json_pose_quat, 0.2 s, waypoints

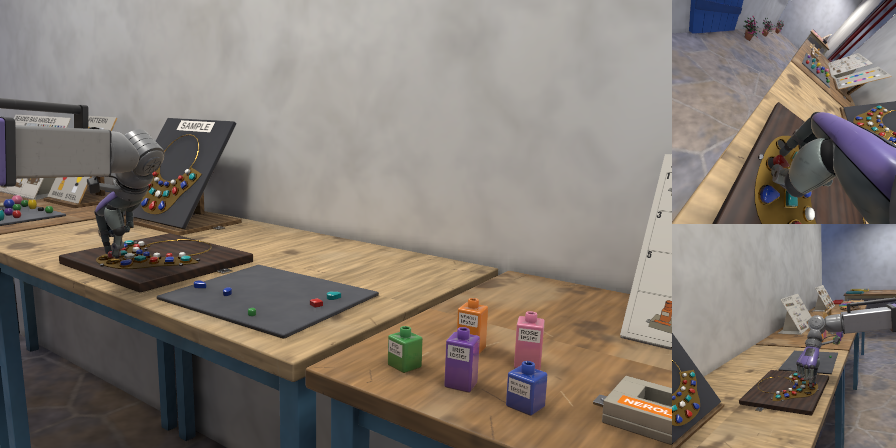R 700 140 49, 0 0 -100, 25 97 0, 0, tips 15 36 122, 15 67 122, 7 35 82, -8 31 74, -18 32 66. Base. Camera -114 -868 363, 84 51 -21, 52 -86 0
{"arm": {"position": [0.700, 0.140, 0.049], "rotation": [0.001, 0.127, 0.992, -0.001], "gripper": 0.000, "thumb": [0.015, 0.036, 0.122], "index": [0.015, 0.067, 0.122], "middle": [0.007, 0.035, 0.082], "ring": [-0.008, 0.031, 0.074], "little": [-0.018, 0.032, 0.066]}, "base": [0.000, 0.000, 0.000]}

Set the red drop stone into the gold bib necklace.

{"arm": {"position": [0.698, 0.140, 0.045], "thumb": [0.015, 0.037, 0.121], "ring": [-0.008, 0.031, 0.073], "little": [-0.017, 0.032, 0.067]}}
